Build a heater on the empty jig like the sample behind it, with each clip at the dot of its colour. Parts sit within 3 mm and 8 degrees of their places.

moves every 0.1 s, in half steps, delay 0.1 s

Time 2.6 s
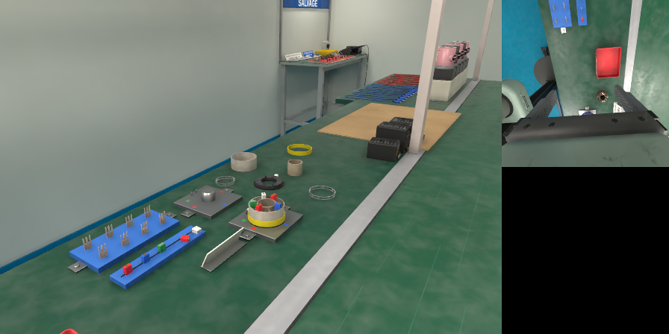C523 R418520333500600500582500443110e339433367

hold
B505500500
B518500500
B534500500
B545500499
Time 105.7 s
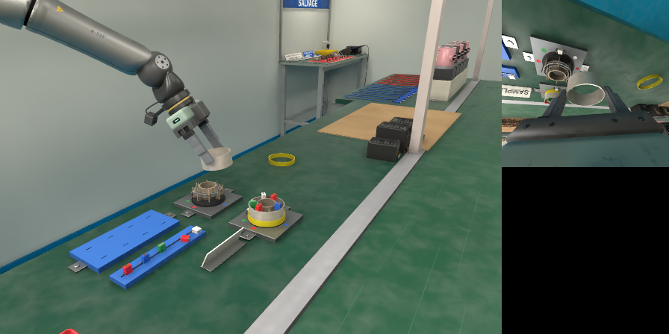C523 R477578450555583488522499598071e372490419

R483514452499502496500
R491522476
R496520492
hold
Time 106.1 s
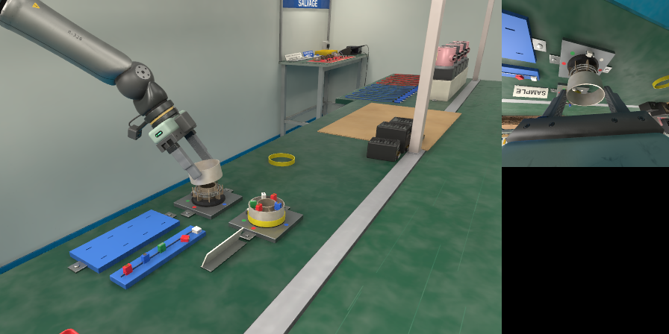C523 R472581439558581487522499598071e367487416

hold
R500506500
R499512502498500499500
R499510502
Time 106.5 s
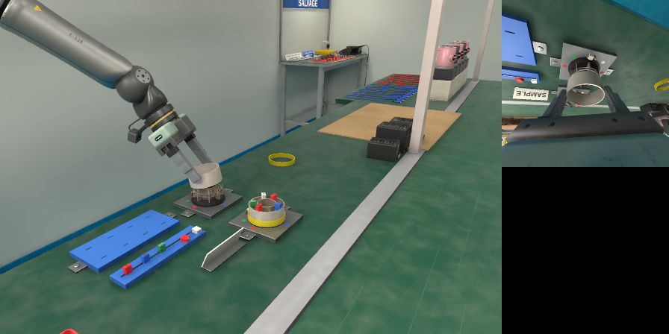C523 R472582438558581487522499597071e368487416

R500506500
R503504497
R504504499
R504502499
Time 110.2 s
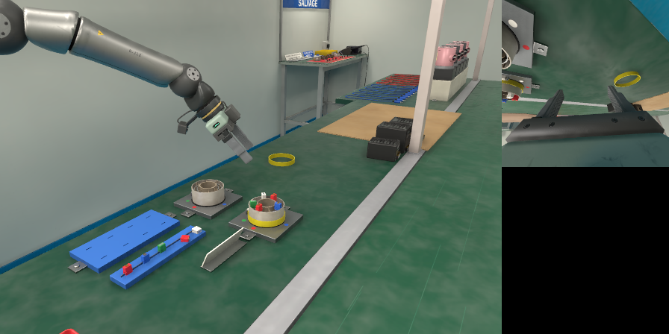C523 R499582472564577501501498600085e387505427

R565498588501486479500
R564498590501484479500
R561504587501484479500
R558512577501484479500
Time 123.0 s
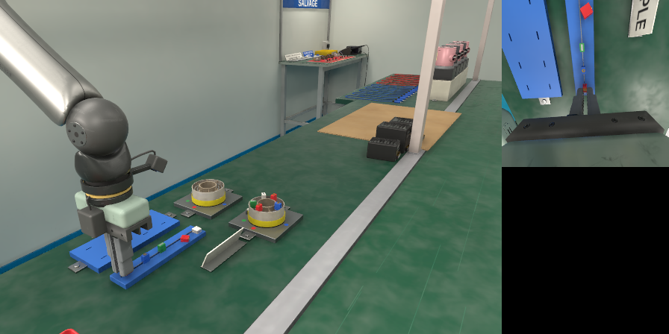C523 R447595372500600500583500445006e376488401

R501464504
R505448521
R514444539
R525462568
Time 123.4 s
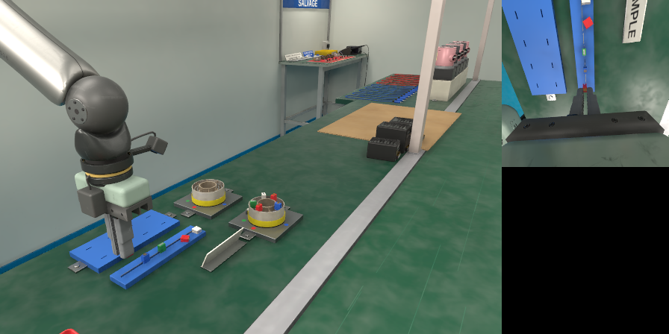C523 R448587375500600500583500445006e373487402

R533486589500502500500
R536498599
R536500599
R535502601
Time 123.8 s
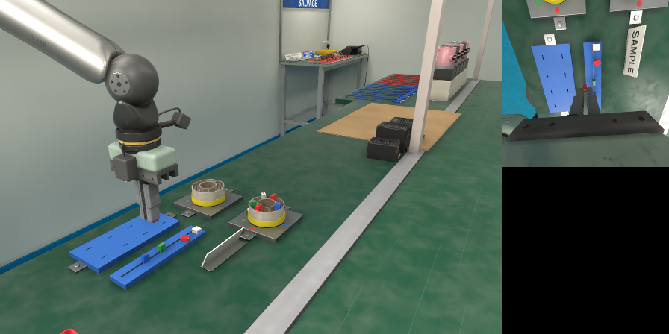C523 R455583395500600500583500444006e373488408

R535500601500502500500
R536500599e522528546
R535500596e523530544
R530500584e519528536
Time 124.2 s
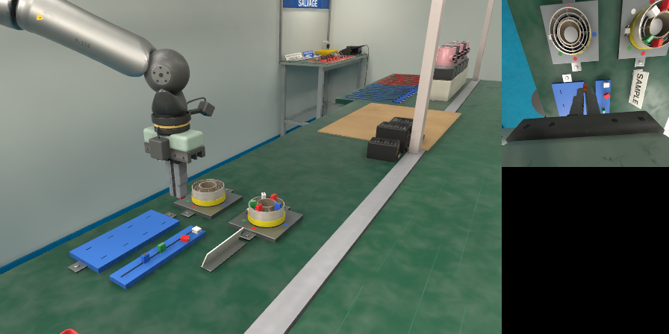C523 R463583417500600499582500443006e378493417

R525502568
R517506548502502501500
R509510529
R504506512
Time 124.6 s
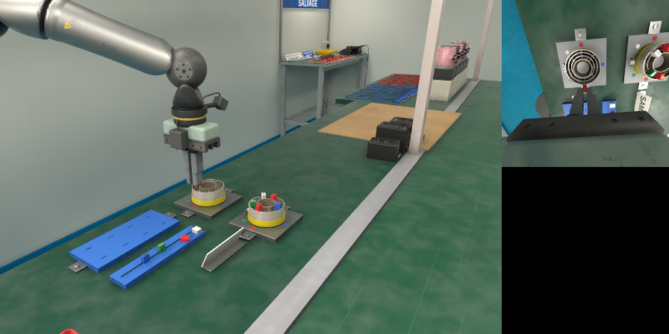C523 R468584430500600500582500443006e382499424

hold
R500500500
hold
hold
R500504500
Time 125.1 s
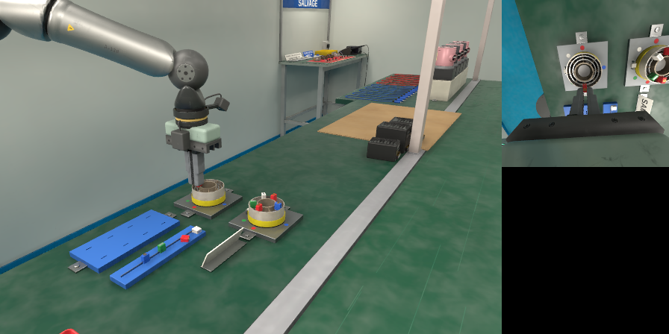C523 R469585431500600500582500443006e382500424

R501510498
R501514498
R500514500
R500512500
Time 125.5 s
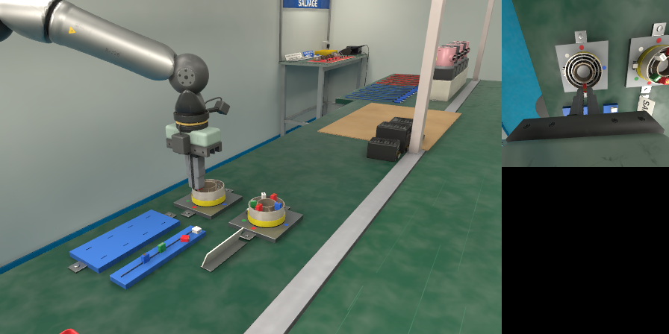C523 R469587431500600500582500443006e383500425

R500510500
R500506500
hold
hold
R500502500500500500510
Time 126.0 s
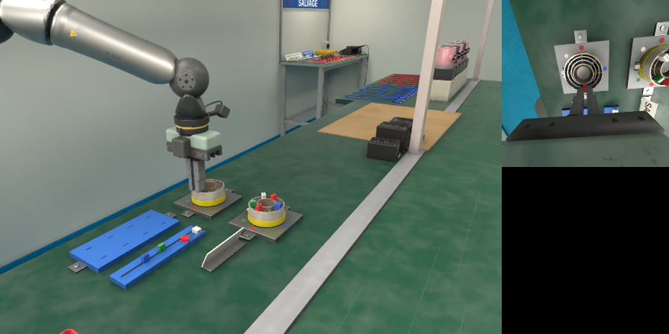C523 R469589431500600500582500443006e383500425

R500502500500500500506
hold
hold
R500494500
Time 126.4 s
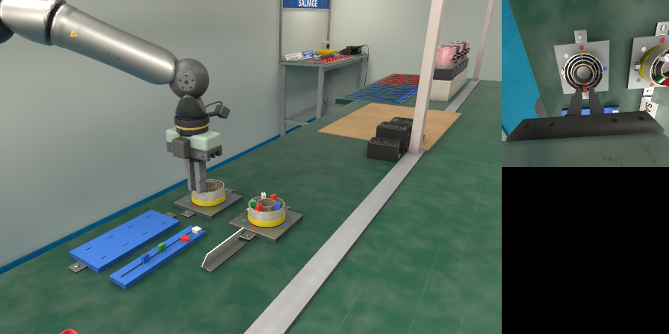C523 R469589431500600500582500443012e383501425

R500482500
R498474489
R491478470
R486486442
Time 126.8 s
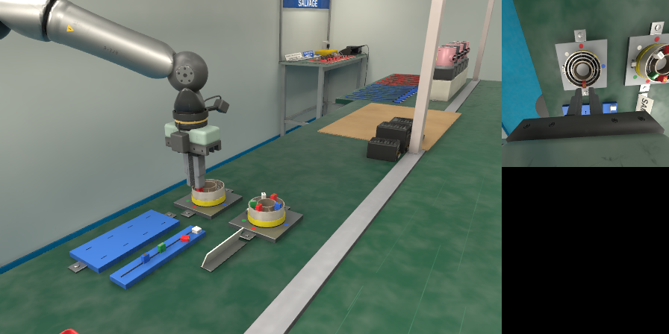C523 R468585429500600500582500443012e383499424

R479496419
R476502405500500500506
R477504401
R477504401
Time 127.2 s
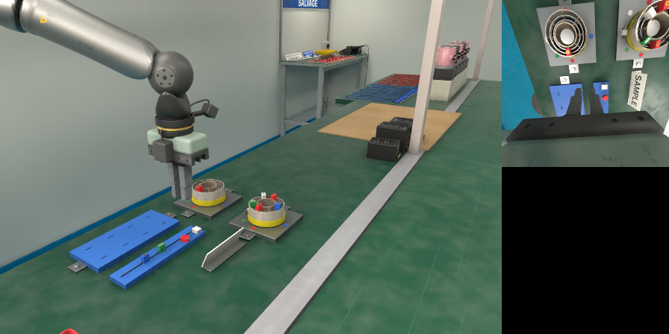C523 R463584411500600500582500443018e379494417

R476504403e491486471
R478510416
R483524433
R490530456
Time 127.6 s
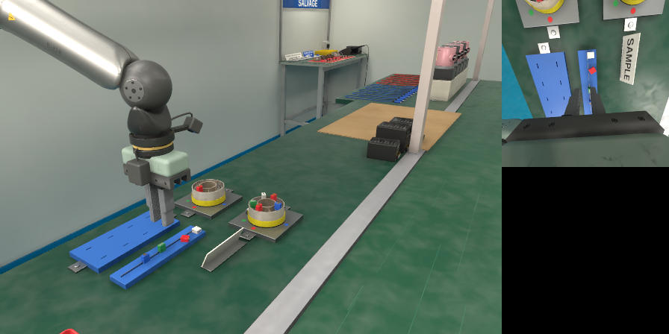C523 R458586392500600500582500443018e377491410

R496530480
R498524495
hold
hold
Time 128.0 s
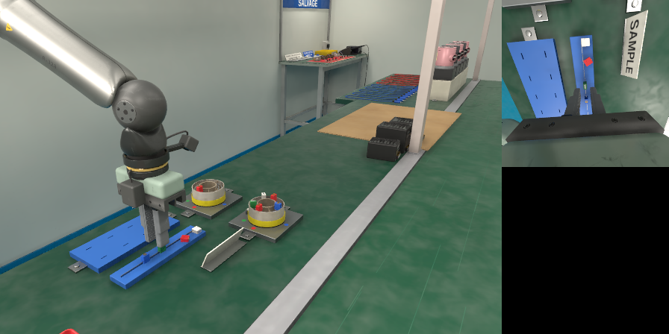C523 R457592387500600500582500443018e380492408

hold
R502512501
R502522501
R501518498
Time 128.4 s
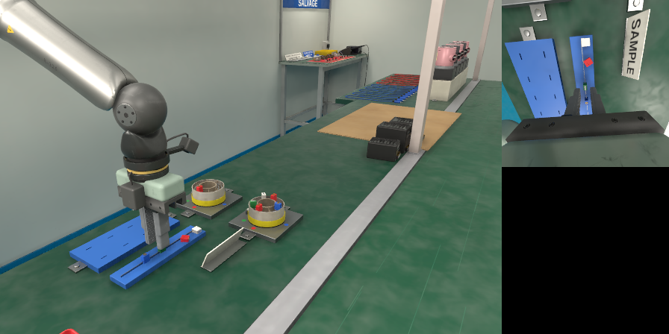C523 R457594387500600500582500443018e380492408

R500508500
hold
hold
R500500500500502500482
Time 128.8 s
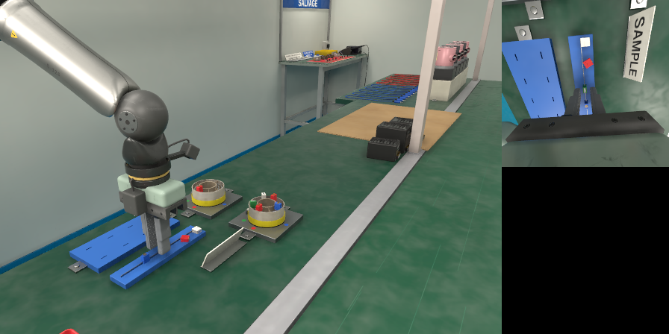C523 R457596387500600500582500443018e381493408

hold
hold
hold
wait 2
R500484500500502500500
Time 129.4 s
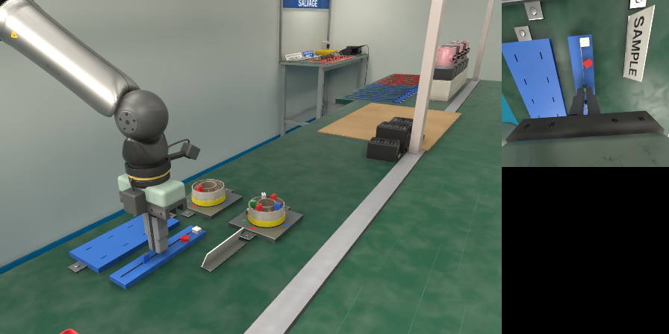C523 R457596387500600500581500442006e381493408

R500468500500508500500
R500456506500518500500
R503454516500528500500
R505462534500532500500
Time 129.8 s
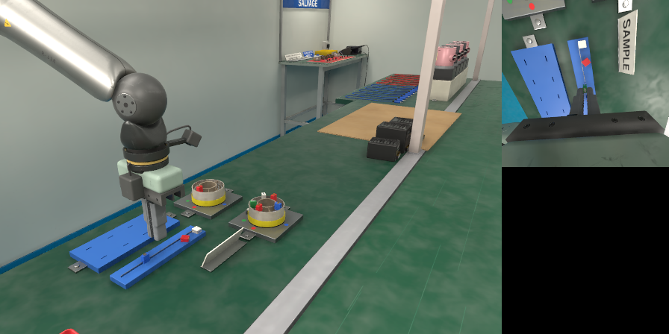C523 R458588388500600500575500434006e379491408

R507474553500532500500
R510486575500532500500
R514496589500532500500
R515502598500534500500
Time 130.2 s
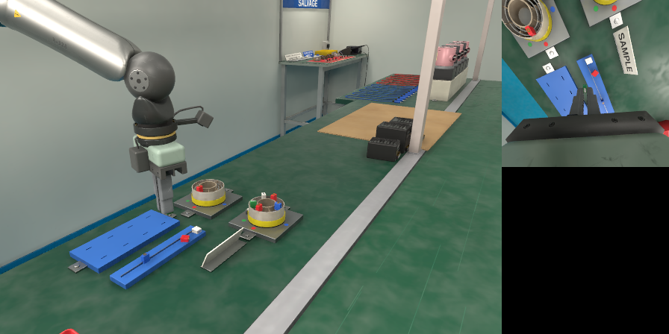C523 R460583402500600500556500417006e376491414

R515502598500534500500
R514500596500532500500e503524552
R513500591502532501500
R510500582500528500500
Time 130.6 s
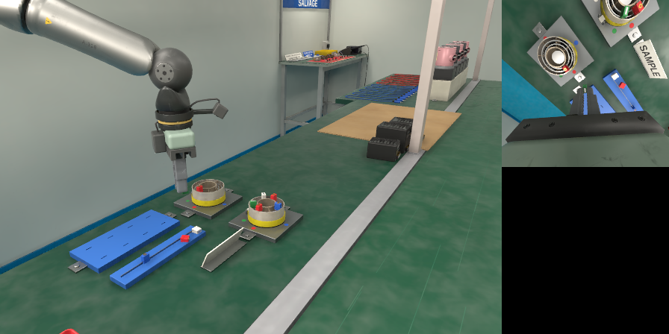C523 R463583423500600500534500406006e377495424

R510502565500524500500
R506506544500516500500
R504510525502508501500
R502506511503504499500
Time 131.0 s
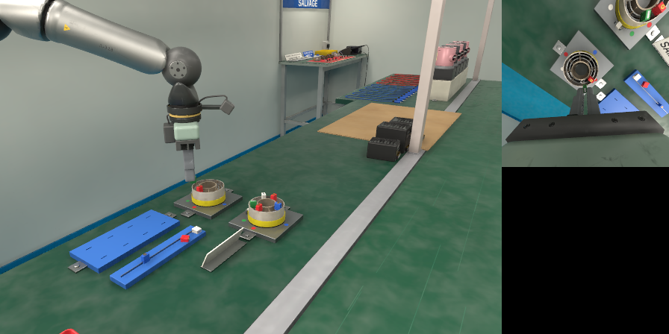C523 R465584436500600500518500402006e378500432

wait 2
R500500500
hold
R500506500
R500512500
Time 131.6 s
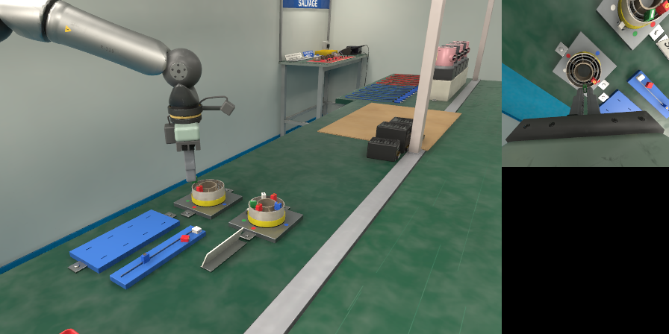C523 R465585437500600500517500402006e378500432

R502514501
R502512501
R500512500
R500510500
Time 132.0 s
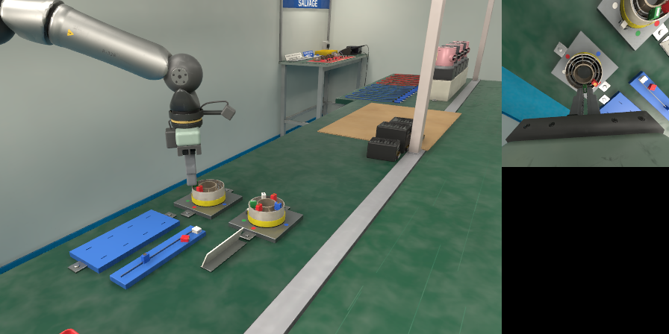C523 R465587437500600500517500402006e379501432

R500506500
hold
hold
hold
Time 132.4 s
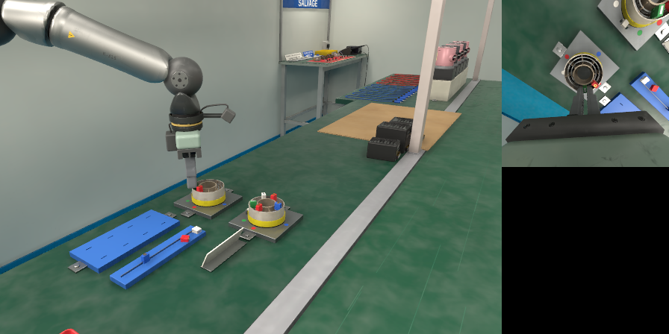C523 R465589437500600500517500402006e379502433

R500500500499500502510
R500500500499500502506
hold
hold
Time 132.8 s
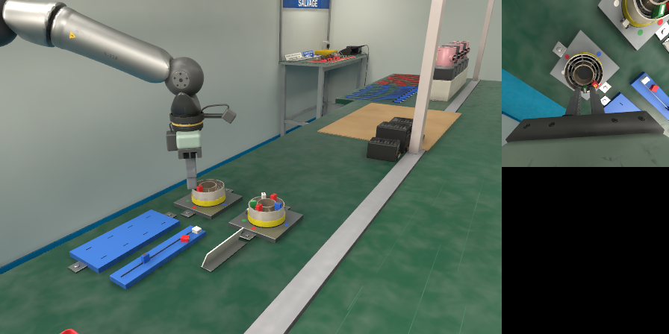C523 R465589437499600500517500402012e380502433

R500494500
R500482500
R498476489501494498500
R494478468501484498500
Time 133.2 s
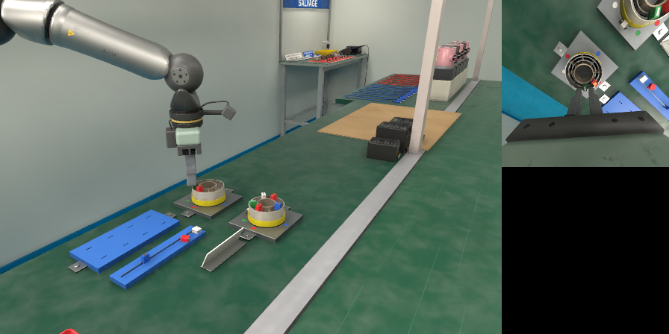C523 R465586437500600500518500402012e379501432

R490486444500476500500
R486496423500470500500
R481502407500468500506
R481502402500466500500
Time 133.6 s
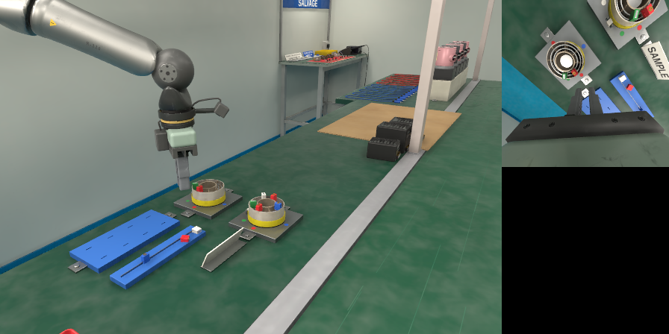C523 R462584423500600501537500407014e377496426

R481502402497466501500
R481502402498466499500e496484463
R481504402500466500500
R482504405500466500500
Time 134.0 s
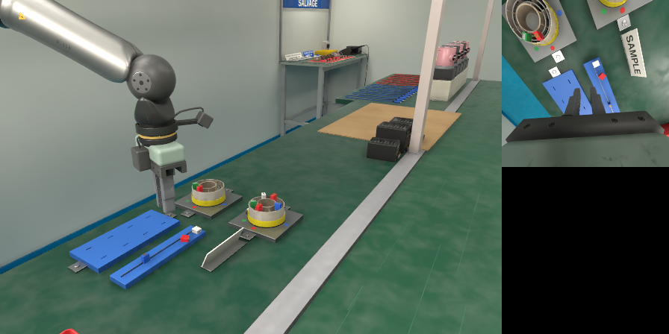C523 R458585401500600500560500420018e375491416

R484510416500466500500
R488522437500468500500
R493532458497474501500
R496532482497482501500
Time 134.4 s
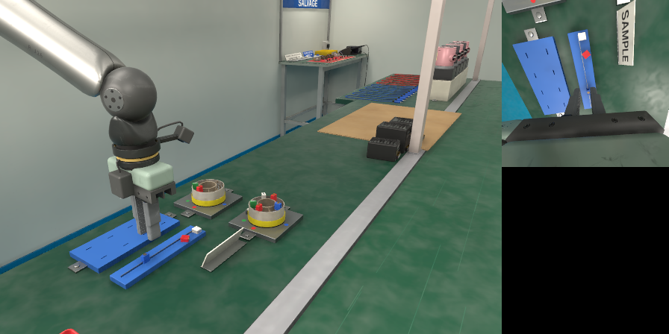C523 R455588384500600500578500437018e376489407

R498522495500488500500
hold
hold
hold
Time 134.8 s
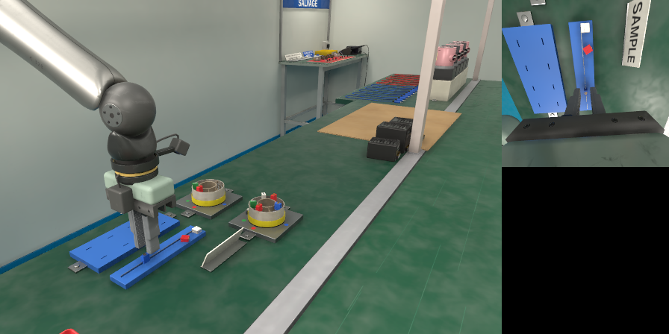C523 R454592383500600500582500443018e378490406

R501512498
R500522500
R500518500
R500508500
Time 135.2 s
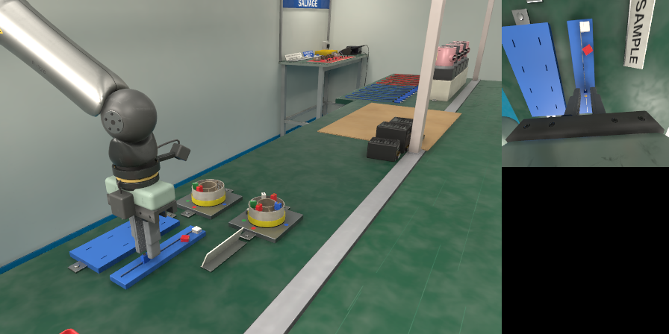C523 R454595383500600500582500443018e379491406

hold
hold
R500500500500500500482
hold
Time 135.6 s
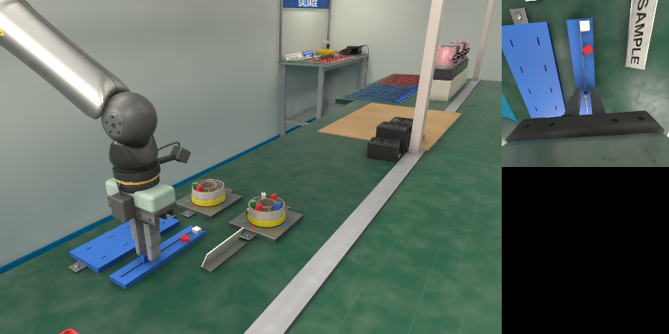C523 R454595383500600500582500443016e379491406

hold
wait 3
R500484500500506500500
R502466501500514500500
R502460505500526500500
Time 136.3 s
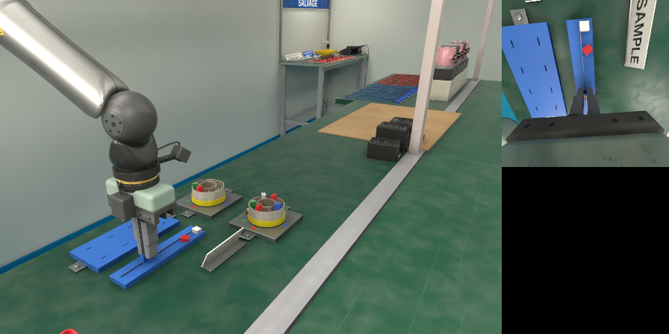C523 R454594383500600500581500441006e379491406

R505462510500534500500
R507466515500536500500
R511474523500536500500
R518484534500536500500
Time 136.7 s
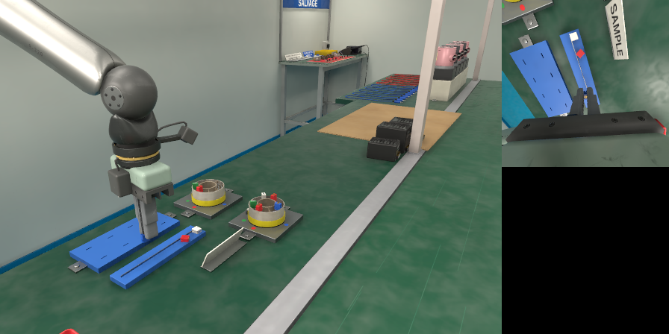C523 R455586385500600500565500424006e376490408

R522492541500536500500
R524498546500538500500
R525500551500538500500
R525500551500536500500e515522537
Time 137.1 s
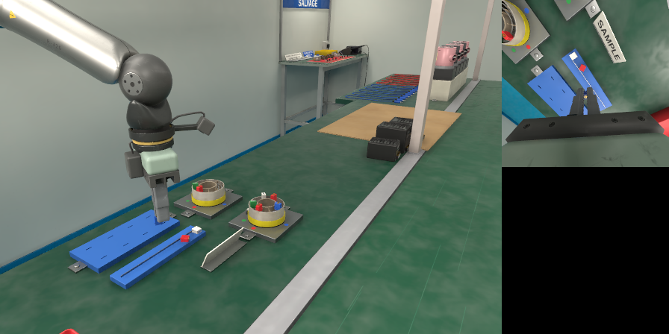C523 R460583394500600500541500409006e378492413

R525500549500538500500
R527500551500538500500
R527500551500536500500
R525502551501536498500
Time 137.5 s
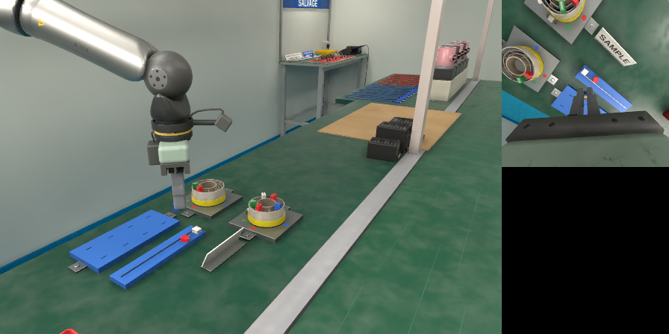C523 R466583405500600500513500401006e381497421

R525502549501538498500
R525500549502538501500
R527500551502536501500
R527500551500538500500
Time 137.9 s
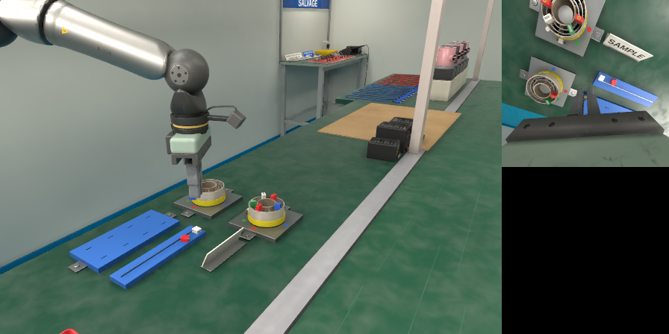C523 R472583416500600500484500401006e385503427

R525500549500538500500
R525500549500538500500
R524500548501536498500
R520506541501528498500
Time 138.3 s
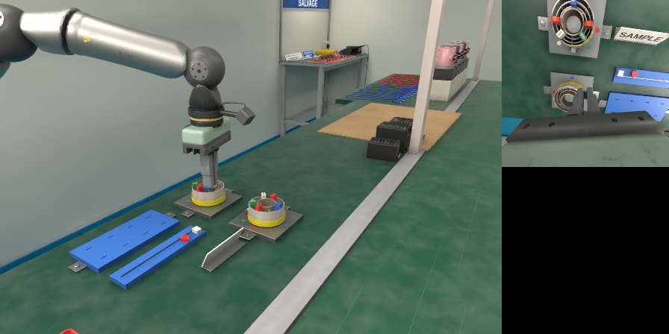C523 R477583427500600500456500410006e389509432

R514510526500518500500
R506508513500510500500
R501502503
hold
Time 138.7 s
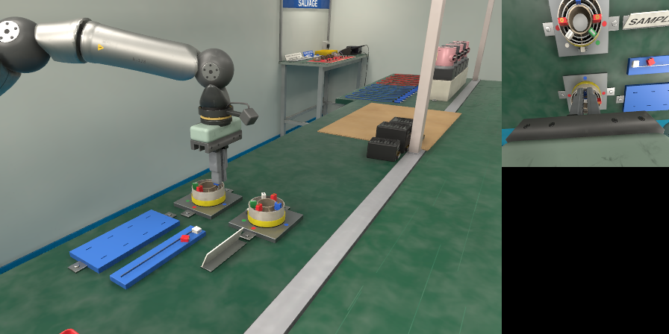C523 R481585433500600500443500418006e391514435

hold
hold
hold
R500506500
R500512500
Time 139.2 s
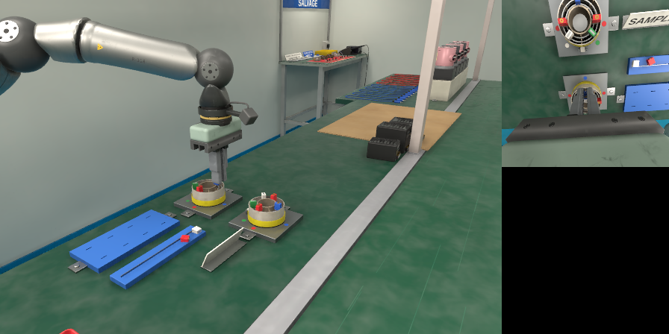C523 R481585433500600500443500418006e391514435

R500514500
R500512500
R500512500
R500512500
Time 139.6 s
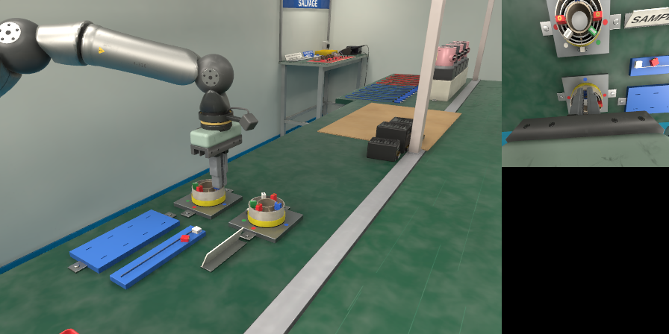C523 R481588433500600500443500418006e391514435

hold
hold
hold
R500502500500500500510
R500502500500500500506
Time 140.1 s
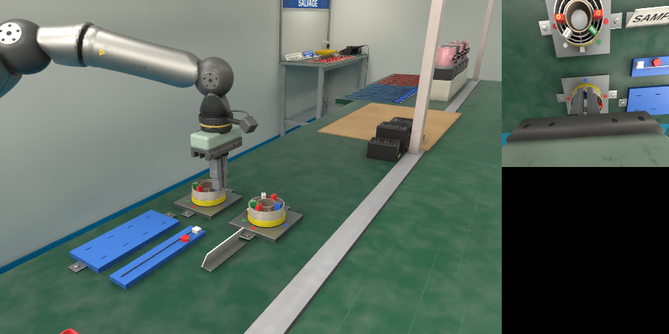C523 R481589433500600500443500418006e391515435

hold
hold
R500492500
R500480500e499500504
